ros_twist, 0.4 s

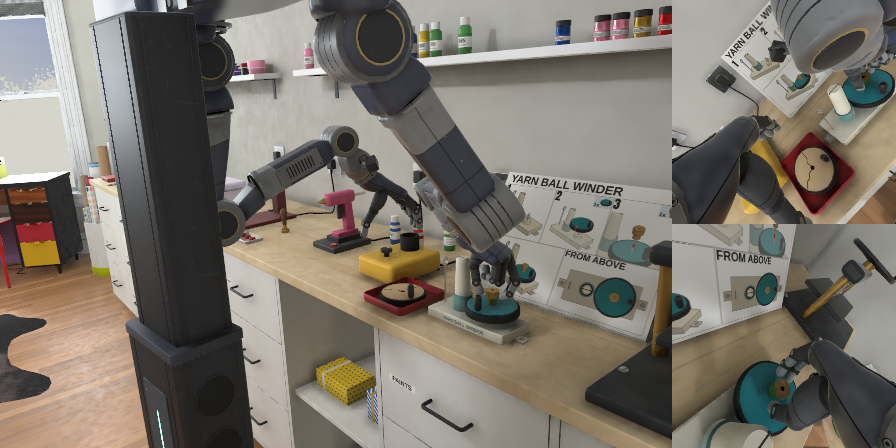R 473 -160 86, 0 0 -100, 29 -96 0, 34, tips 15 22 124, 24 71 125, 6 70 125, -10 41 61, -21 39 57. L 435 76 185, -2 1 -100, -94 35 2, 96, tips 15 21 118, 21 -115 119, 4 -115 120, -13 -116 117, -28 -112 96. Base. Camera -427 -718 522, 64 73 -26, 74 -67 -6

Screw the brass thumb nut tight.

right_twist: {linear: {x: 0.001, y: 0.001, z: 0.001}, angular: {x: 0.01, y: 0.01, z: 2.03}}
right_gripper: {position: 0.034}
right_thumb: {thumb_x: 0.000, thumb_y: 0.000, thumb_z: 0.000}
right_index: {index_x: 0.000, index_y: 0.000, index_z: 0.000}
right_middle: {middle_x: 0.000, middle_y: 0.000, middle_z: 0.000}
right_ring: {ring_x: 0.000, ring_y: -0.001, ring_z: 0.003}
right_little: {little_x: 0.000, little_y: -0.001, little_z: 0.003}
left_twist: {linear: {x: 0.000, y: -0.001, z: 0.000}, angular: {x: 0.00, y: 0.00, z: 0.00}}
left_gripper: {position: 0.096}
left_thumb: {thumb_x: 0.000, thumb_y: 0.000, thumb_z: 0.000}
left_index: {index_x: 0.000, index_y: 0.000, index_z: 0.000}
left_middle: {middle_x: 0.000, middle_y: 0.000, middle_z: 0.000}
left_ring: {ring_x: 0.000, ring_y: 0.000, ring_z: 0.000}
left_little: {little_x: 0.000, little_y: 0.000, little_z: 0.000}
cmd_vel: {linear: {x: 0.000, y: 0.000}, angular: {z: 0.000}}
